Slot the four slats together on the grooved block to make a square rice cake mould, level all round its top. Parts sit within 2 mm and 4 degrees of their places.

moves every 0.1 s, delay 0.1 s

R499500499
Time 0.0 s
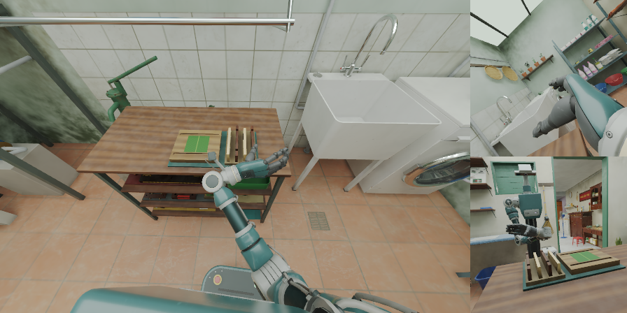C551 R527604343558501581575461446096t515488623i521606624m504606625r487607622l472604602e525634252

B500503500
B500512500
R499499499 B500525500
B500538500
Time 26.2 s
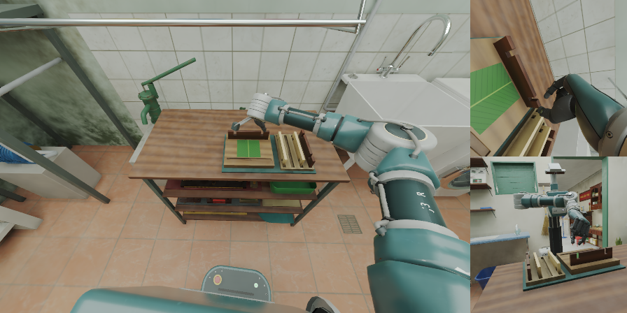C551 R531617388546588515469501595006t521529625i521565625m505534576r491533568l481534561e580560304

R528500490500480500500e535496475
R528500491499480500500e531492476
R528499491499480500500
R528499491499481500500
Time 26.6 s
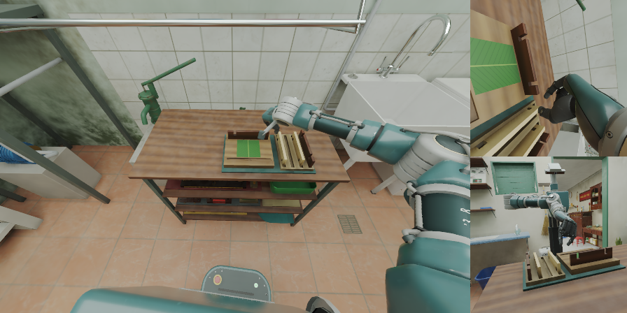C551 R542617385539588526443501582006t521529625i521565625m505534576r491533568l481534561e595558294

R528499490500480500500
R528500490500480500500
R529499491499480500500
R529499492499480500500
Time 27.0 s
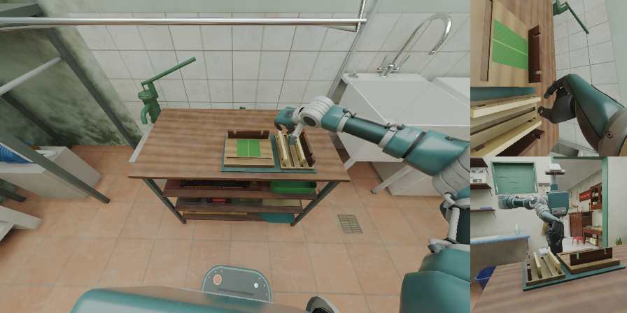C551 R554616382531588536423501563006t521529625i521565625m505534576r491533568l481534561e605556284

R528499492500480500500
R528500491500480500500
R528500491499480500500
R528502491499479500500
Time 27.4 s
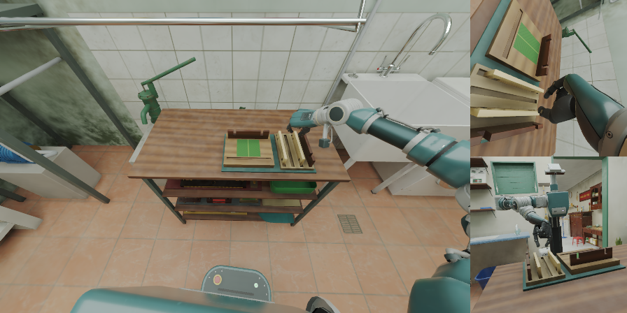C551 R565616379519589542408501540006t521529625i521565625m505534576r491533568l481534561e610558277

R527504492500480500500
R525507493500482500500e498509501
R521510494500485500500
R513510495500489500500
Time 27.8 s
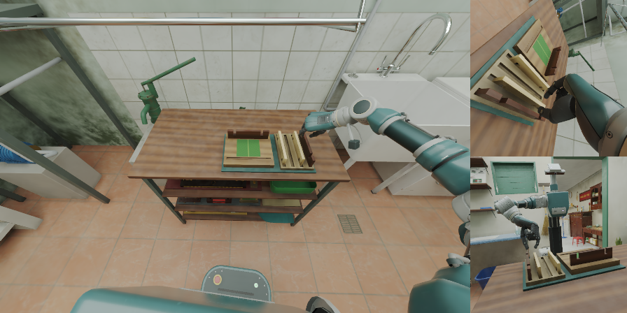C551 R576618376507589545401501514006t521529625i521565625m505534576r491533568l481534561e611563275

R508509496500493500500
R503504498500496500500
R500502499
hold
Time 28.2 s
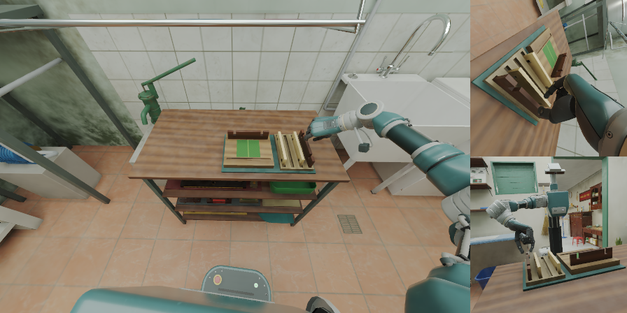C551 R581622375501589546400500502006t521529625i521565625m505534576r491533568l481534561e610566276

R499500499500500499500
hold
hold
hold
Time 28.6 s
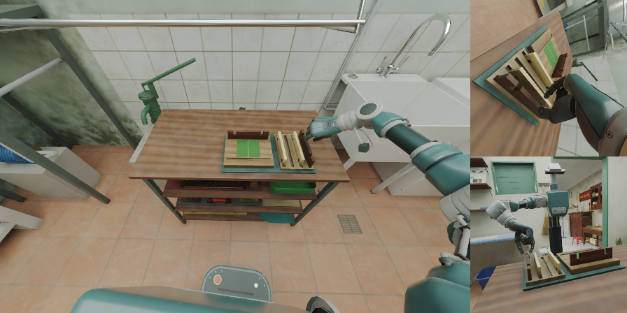C551 R581622375501589545400501502006t521529625i521565625m505534576r491533568l481534561e609566276

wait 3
R499502499
R499505500499500499500
R499511500
R499515500
R499517499
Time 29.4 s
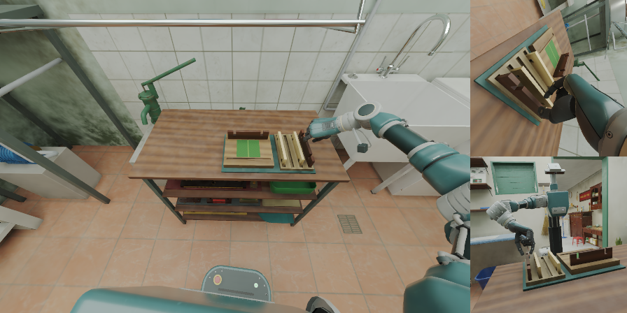C551 R581625376502589545400501502006t521529625i521565625m505534576r491533568l481534561e609567277

R499514499
R499511499
R499506499
hold
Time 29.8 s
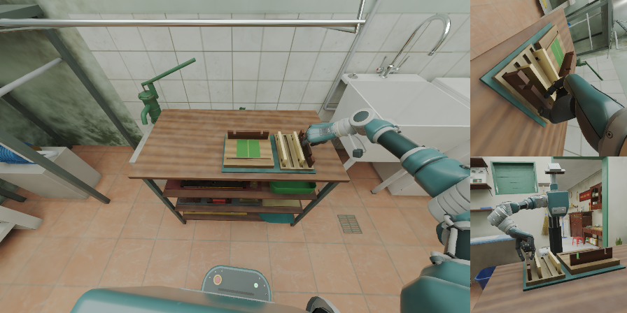C551 R581631375502590545400501502006t521529625i521565625m505534576r491533568l481534561e608570277

hold
hold
Rt499509500i500494499
Ri500491497
Ri500491497
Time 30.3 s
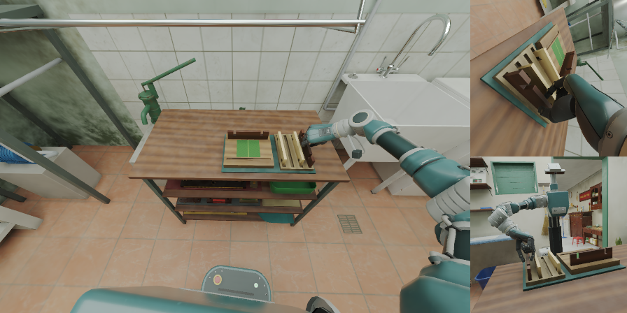C551 R581632375502589545400501502001t521532625i521562625m505534576r491533568l481534561e608570277

Rt500504500i500491497
Rt501508498i500491496
Rt501512497
Ri500491496
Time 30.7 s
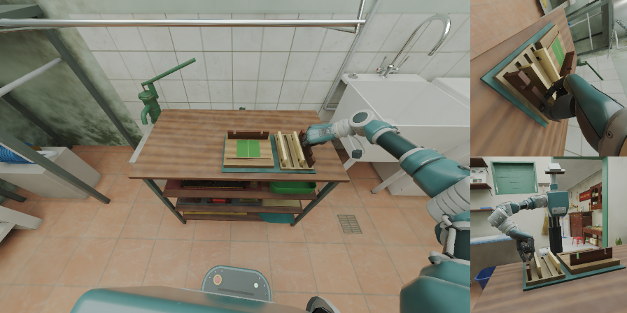C551 R581632375502589545400501502000t520534626i522557623m505534576r491533568l481534561e608570277

Rt502514496
hold
hold
R499497499
R499492499
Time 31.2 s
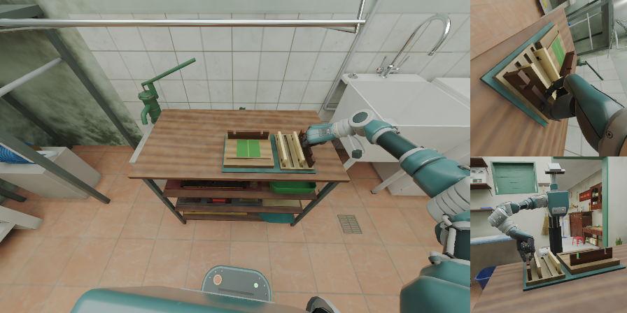C551 R581632375502589545400501502000t521536626i523558623m505534576r491533568l481534561e608570277

R498480499
R498468498e504485499
R498464498e504483499
R499469499
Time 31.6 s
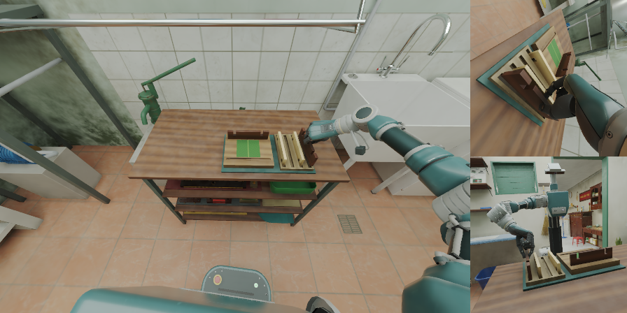C551 R581625375502589545400502502000t522536626i523558623m505534576r491533568l481534561e609567276

R499482499
hold
hold
hold
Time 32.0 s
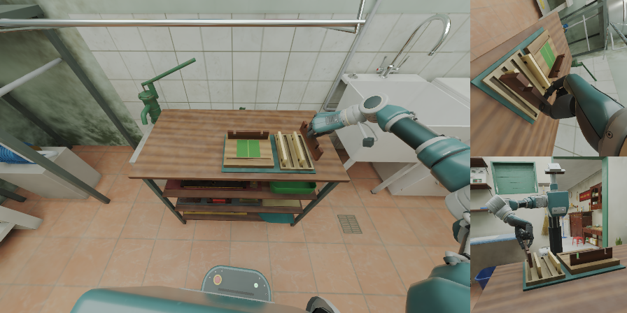C551 R581617375502589545400502502000t521536626i523558623m505534576r491533568l481534561e610563276

R497495499500502500500
R493491498500504500500
R486483496500508500500
R479480494500513499500
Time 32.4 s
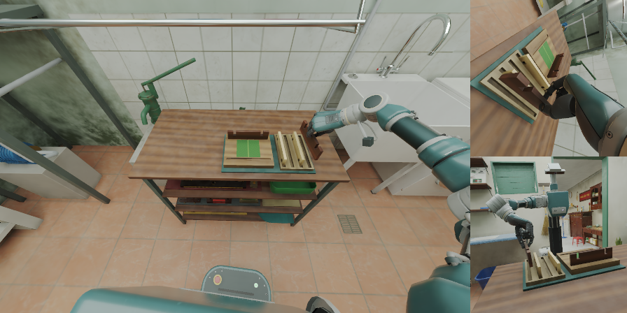C551 R580616375503590544400501504000t521536626i523558623m505534576r491533568l481534561e610562275

R474481494500517499500
R470488493500519499500
R469494494500519500500e502486498
R468497494500520500500
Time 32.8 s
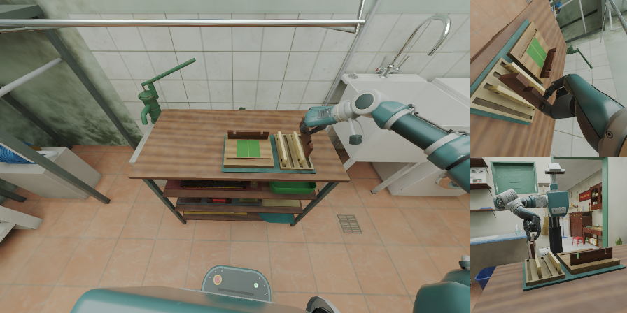C551 R571609373514590542403503526000t521536626i523558623m505534576r491533568l481534561e613558272

R468498493499520500500
R468499493499520500500
R469499493500520499500
R470499494500520499500
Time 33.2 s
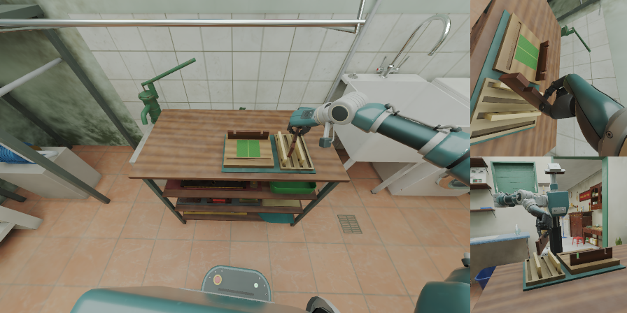C551 R559609371525590536414504551000t521536626i523558623m505534576r491533568l481534561e612552274

R469499494500520500500
R469499494500520500500
R469499494500520499500
R470499494500521499500e479498526
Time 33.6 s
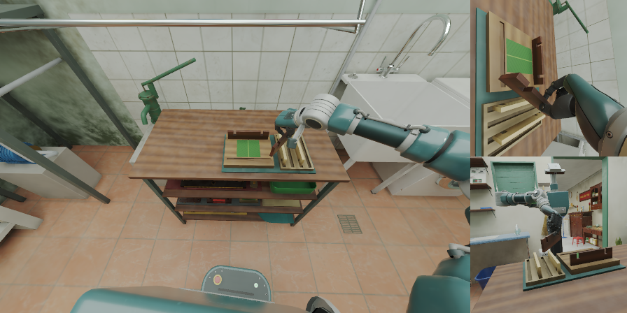C551 R548609368535589528431505572000t521536626i523558623m505534576r491533568l481534561e607552282

R470500495500521499500
R470500494500520499500
R470500494500520499500
R470499495500520499500
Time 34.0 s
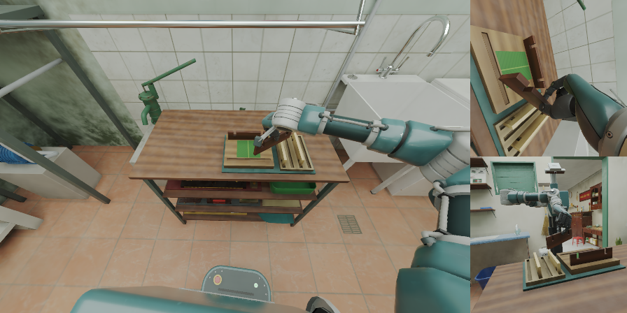C551 R537610366543589516455506589000t521536626i523558623m505534576r491533568l481534561e597553293

R470499495499520499500
R470499495499520499500
R471499495500520499500
R472500494500519499500
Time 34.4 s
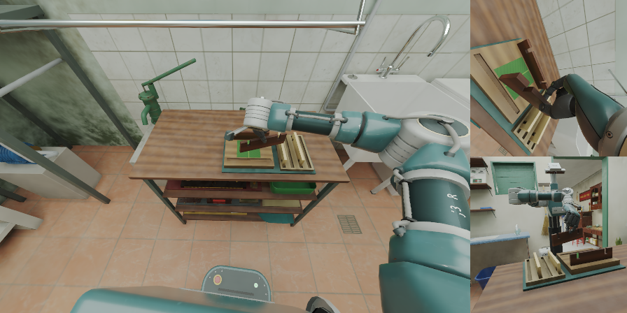C551 R525610363547588503481507598000t521536626i523558623m505534576r491533568l481534561e583554303

R475504494500516499500e465501517
R479509496500514499500e469501513
R485517497500510499500
R490522498499506500500
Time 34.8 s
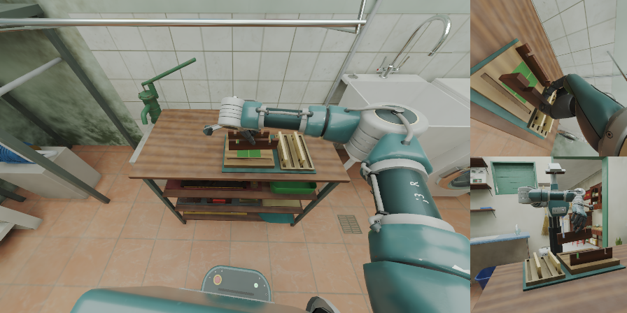C551 R516610361547588492505506600000t521536626i523558623m505534576r491533568l481534561e569553310

R496523498
R498518499500501500500
R499512499
hold
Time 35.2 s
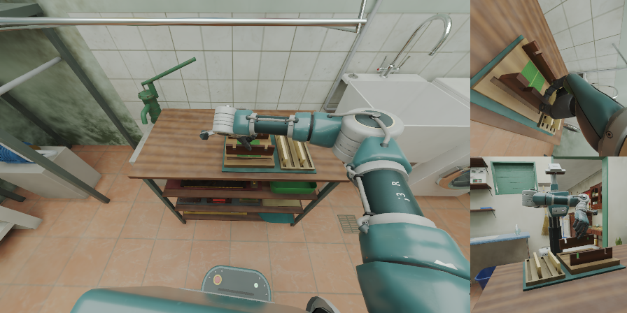C551 R513619360547588488511507599000t521536626i523558623m505534576r491533568l481534561e565558311

R499501499
R499500499
hold
hold
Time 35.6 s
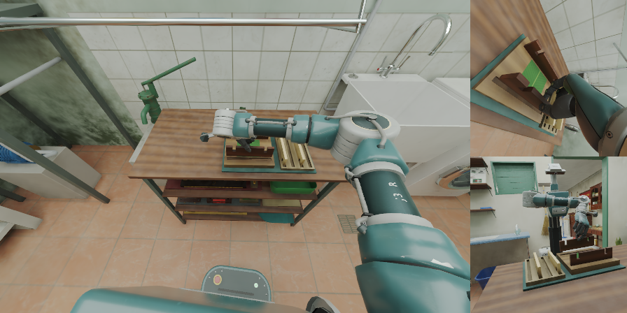C551 R513620361547588488511507599000t521536626i523558623m505534576r491533568l481534561e565559311

hold
hold
hold
hold
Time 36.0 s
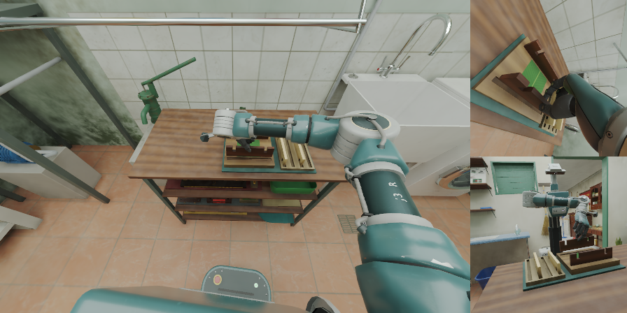C551 R513620361547588488511507599000t521536626i523558623m505534576r491533568l481534561e565559311

R499500499
R499501498501500499500
R499505497501500498500
R498508497
R498510498
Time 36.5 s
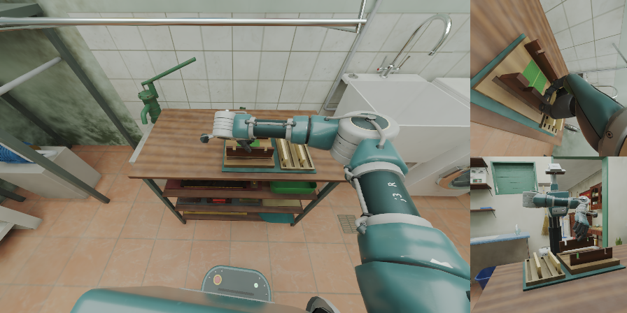C551 R513621360548587489511506599000t521536626i523558623m505534576r491533568l481534561e564560311

R499510499
R499508500
R499505499
R499503499
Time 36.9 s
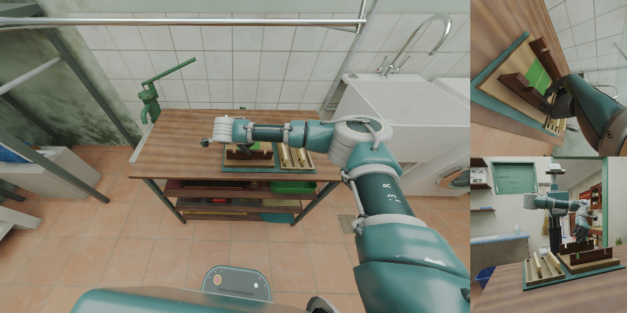C551 R513625360548587489511506599000t521536626i523558623m505534576r491533568l481534561e563562311

R499503499
R499503499
R499503499
hold
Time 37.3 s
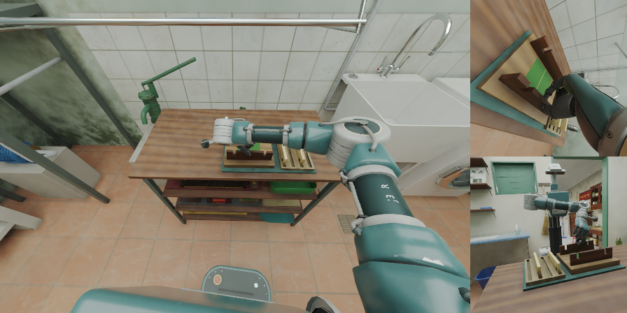C551 R513627360548587489511506599000t521536626i523558623m505534576r491533568l481534561e563563311

hold
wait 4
R499498499
R499496499
R498495499501500499500
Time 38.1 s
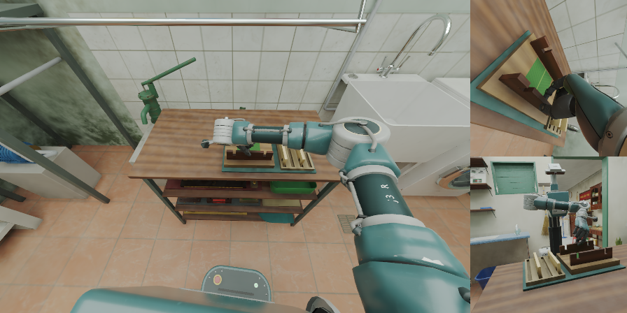C551 R513627360548587489511506599000t521536626i523558623m505534576r491533568l481534561e563563311

R498496499501500498500
R498497499501500498500
R499499499501500498500
hold
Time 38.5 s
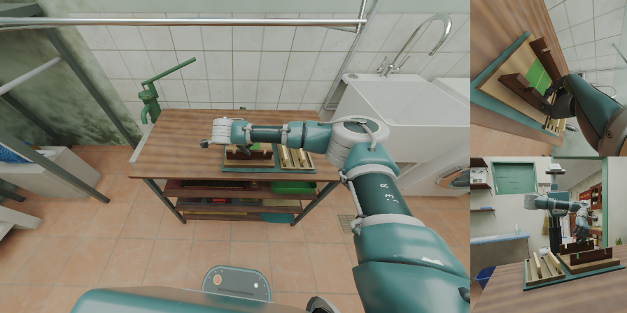C551 R513625360550586490511505599000t521536626i523558623m505534576r491533568l481534561e563562311

R499499499500500499500
R499499499
hold
hold
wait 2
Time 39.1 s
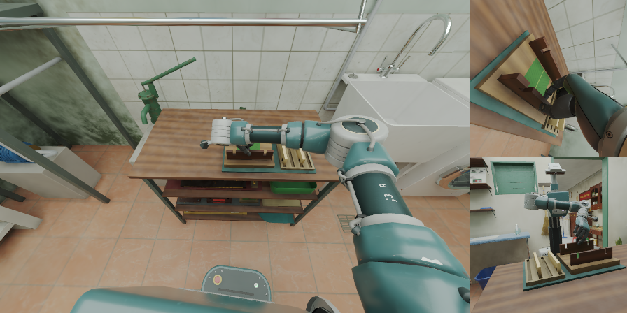C551 R513625360551586490511505599000t521536626i523558623m505534576r491533568l481534561e562562312

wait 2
R500498499501501499500
R500498499501502499500
hold
R499500499501501500500
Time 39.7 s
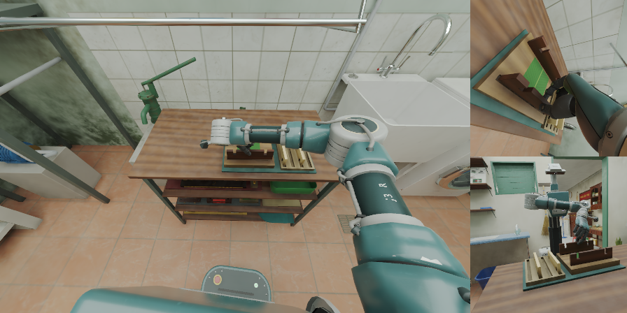C551 R514625360551585490513504599000t521536626i523558623m505534576r491533568l481534561e562562312

R499502499
R499503499e499500500
R499504500e499500500
R499504500e499501500
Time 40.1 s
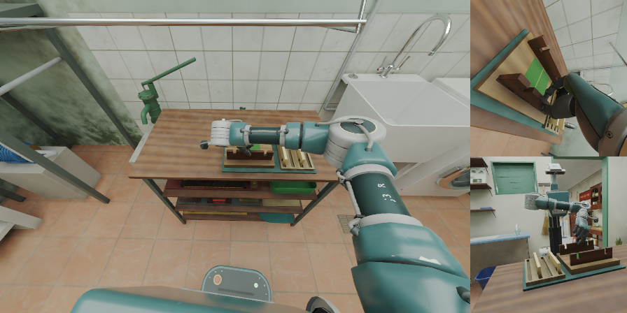C551 R514626360551586491513503599000t521536626i523558623m505534576r491533568l481534561e562563312

R499504499e499502500
hold
R500501499
hold
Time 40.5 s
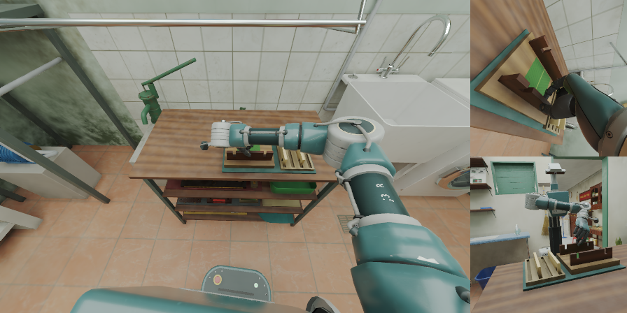C551 R513628360551586491513503599000t521536626i523558623m505534576r491533568l481534561e561563312

hold
hold
hold
hold
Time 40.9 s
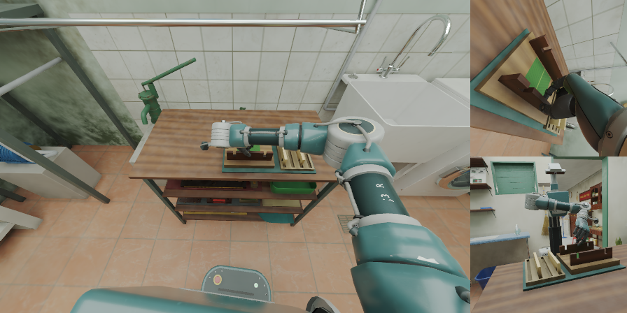C551 R514628360551586490513503599000t521536626i523558623m505534576r491533568l481534561e561563312

R500496499
R500494499
R499493499
R498496499500499501500
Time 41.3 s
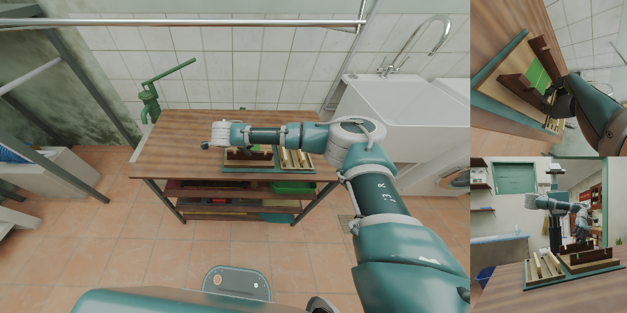C551 R514627360551585490513503599000t521536626i523558623m505534576r491533568l481534561e562563312

R499497499500499502500
hold
R499499499501500501500
hold
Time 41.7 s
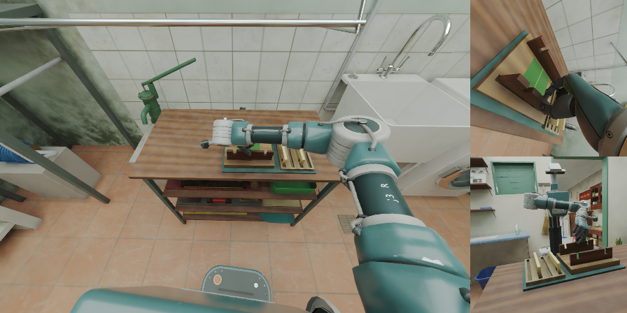C551 R514626360549586491513503599000t521536626i523558623m505534576r491533568l481534561e563562311

hold
hold
hold
hold
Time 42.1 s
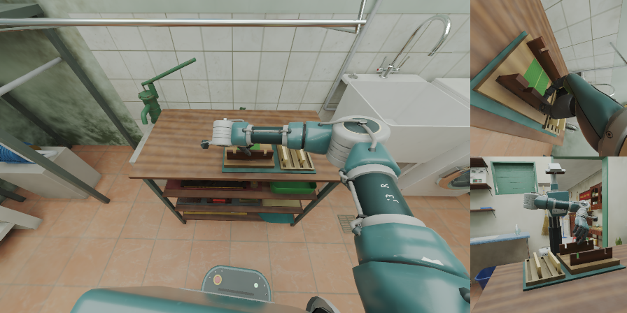C551 R514626360549587491513503599000t521536626i523558623m505534576r491533568l481534561e563562311

R500500499
hold
hold
hold
hold
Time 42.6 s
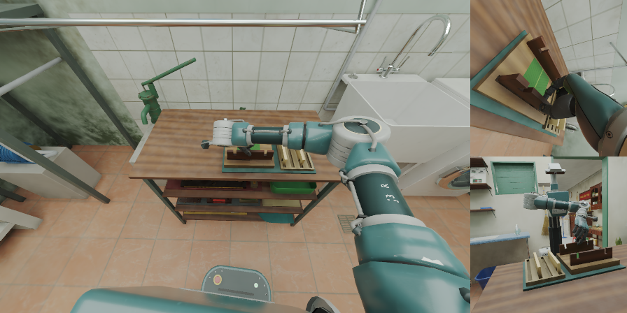C551 R514626360549587491513503599000t521536626i523558623m505534576r491533568l481534561e563562311

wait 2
R499498499500501499500
R498498499501502497500
R498499499
R498501499501501498500
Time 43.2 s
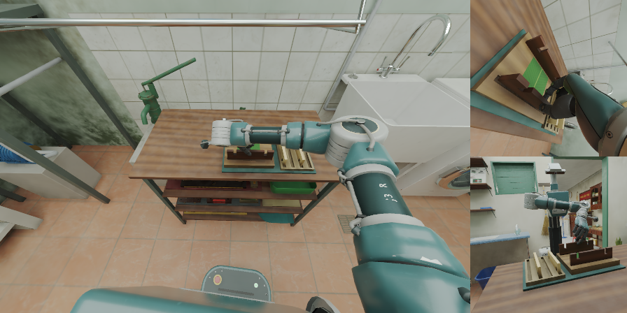C551 R514626360551586491514502599000t521536626i523558623m505534576r491533568l481534561e562562312

R499502499
R499503499
R499503499
R499504499
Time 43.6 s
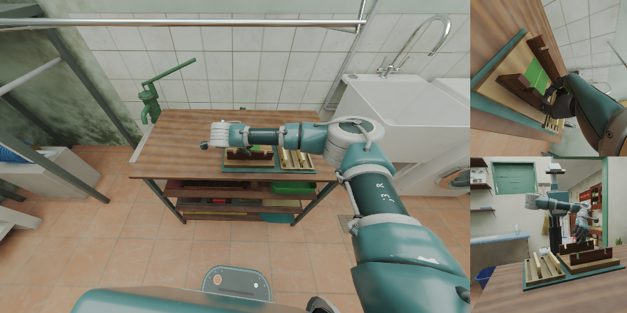C551 R514627360552585491515501599000t521536626i523558623m505534576r491533568l481534561e561563312

R499504499
hold
hold
hold
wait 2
